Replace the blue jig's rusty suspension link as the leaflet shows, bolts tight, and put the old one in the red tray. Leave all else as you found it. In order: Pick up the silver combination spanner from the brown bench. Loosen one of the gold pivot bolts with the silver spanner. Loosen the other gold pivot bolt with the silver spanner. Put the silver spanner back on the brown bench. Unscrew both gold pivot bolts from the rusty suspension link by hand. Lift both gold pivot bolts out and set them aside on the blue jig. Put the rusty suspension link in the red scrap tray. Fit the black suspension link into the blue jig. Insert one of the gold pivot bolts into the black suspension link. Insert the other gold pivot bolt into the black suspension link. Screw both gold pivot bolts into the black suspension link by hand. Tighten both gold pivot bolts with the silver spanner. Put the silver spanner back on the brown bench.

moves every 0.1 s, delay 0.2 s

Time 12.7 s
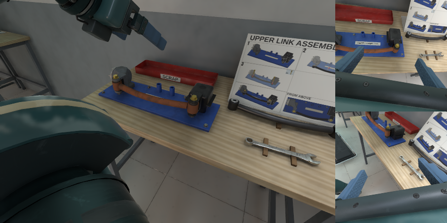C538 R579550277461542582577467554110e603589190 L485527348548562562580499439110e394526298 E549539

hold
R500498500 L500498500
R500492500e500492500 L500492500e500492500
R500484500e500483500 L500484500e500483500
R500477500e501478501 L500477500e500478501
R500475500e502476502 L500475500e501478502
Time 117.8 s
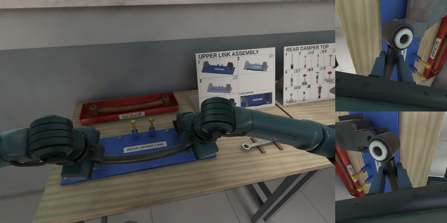C539 R515605333484591538535542416024e597568306 L450603319499591542498458591025e382555268 E489539

R499521503 L499523503e502508499
R499510506 L498512505e502502501
R499503504 L499504503e502500502
hold
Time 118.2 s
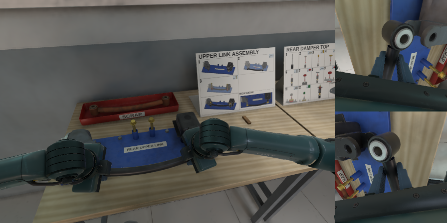C539 R516617333484591538535541416024e599574302 L451616320499591542498458591025e384562267 E489539

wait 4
R500497500
hold
R500497500
hold
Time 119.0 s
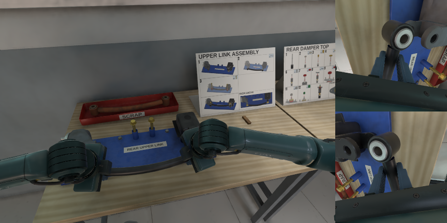C539 R515618334484591538536541416024e598574302 L451617320499591542497458591025e384562267 E489539

hold
R499498504 L499499503
R498499508 L499499507
R498498509 L499499507
R499498507 L499498506
R499497507 L499498506
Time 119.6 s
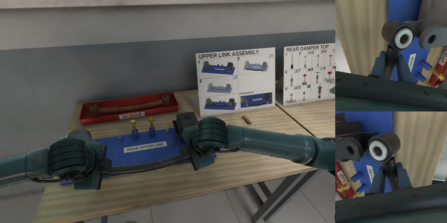C539 R515618336484591538536541416024e598574302 L451617322499591542497458591025e384562267 E489539

R498498508 L499499508
R498498510 L498499509
R498497512e497496504 L498498510
R498497512e497496504 L498498511
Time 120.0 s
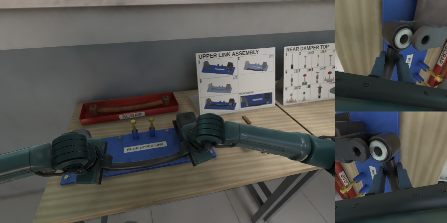C539 R514618339484591538536541416024e597574303 L450617325499591542497458591025e385562268 E489539

R498498511e497499503 L498499510
R498498508e497499503 L498499507
R499497505 L499498504
hold
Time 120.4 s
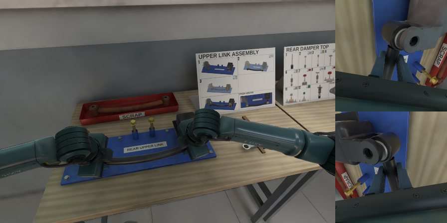C539 R513618345484591538536541416024e595573305 L449617330499591542497458591025e386562269 E489539

hold
L500499499
hold
R500498500
hold
R500500500500501501511 L500501499500501501511
hold
